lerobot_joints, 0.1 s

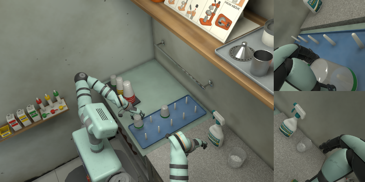R joints 111 95 -56 112 139 -116 85, 411 -297 439, 0 0 -100, 100 0 0, 81, tips 13 -10 103, 18 89 104, 3 90 105. L joints 89 100 -100 143 64 -42 62, 373 250 112, 0 -1 -100, -87 49 0, 47, tips 13 -9 104, 17 -69 105, 3 -68 105. Torso joints 255. Base. Camera 4 -737 1478, 26 64 -72, 87 -48 -12
{"right_j1.pos": 110.8, "right_j2.pos": 95.3, "right_j3.pos": -56.3, "right_j4.pos": 112.1, "right_j5.pos": 138.6, "right_j6.pos": -115.8, "right_j7.pos": 84.6, "right_grip.pos": 100, "right_thumb_x.pos": 12.6, "right_thumb_y.pos": -10.3, "right_thumb_z.pos": 103.3, "right_index_x.pos": 17.8, "right_index_y.pos": 89.0, "right_index_z.pos": 104.3, "right_middle_x.pos": 3.4, "right_middle_y.pos": 89.6, "right_middle_z.pos": 105.3, "left_j1.pos": 89.3, "left_j2.pos": 100.4, "left_j3.pos": -100.4, "left_j4.pos": 142.6, "left_j5.pos": 64.0, "left_j6.pos": -41.8, "left_j7.pos": 62.0, "left_grip.pos": 58, "left_thumb_x.pos": 13.1, "left_thumb_y.pos": -8.8, "left_thumb_z.pos": 104.3, "left_index_x.pos": 17.5, "left_index_y.pos": -69.1, "left_index_z.pos": 105.1, "left_middle_x.pos": 3.0, "left_middle_y.pos": -68.0, "left_middle_z.pos": 105.0, "t1.pos": 255.0, "forward.pos": 0.0, "left.pos": 0.0, "turn_left.pos": 0.0}

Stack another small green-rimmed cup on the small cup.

{"right_j1.pos": 110.8, "right_j2.pos": 95.3, "right_j3.pos": -56.3, "right_j4.pos": 112.2, "right_j5.pos": 138.6, "right_j6.pos": -115.8, "right_j7.pos": 84.6, "right_grip.pos": 100, "right_thumb_x.pos": 12.6, "right_thumb_y.pos": -10.3, "right_thumb_z.pos": 103.3, "right_index_x.pos": 17.8, "right_index_y.pos": 89.0, "right_index_z.pos": 104.3, "right_middle_x.pos": 3.4, "right_middle_y.pos": 89.6, "right_middle_z.pos": 105.3, "left_j1.pos": 95.8, "left_j2.pos": 106.7, "left_j3.pos": -97.0, "left_j4.pos": 144.0, "left_j5.pos": 79.3, "left_j6.pos": -48.4, "left_j7.pos": 59.1, "left_grip.pos": 40, "left_thumb_x.pos": 13.6, "left_thumb_y.pos": -21.6, "left_thumb_z.pos": 102.7, "left_index_x.pos": 17.0, "left_index_y.pos": -60.6, "left_index_z.pos": 104.5, "left_middle_x.pos": 3.3, "left_middle_y.pos": -62.7, "left_middle_z.pos": 104.1, "t1.pos": 255.1, "forward.pos": 0.0, "left.pos": 0.0, "turn_left.pos": 0.0}
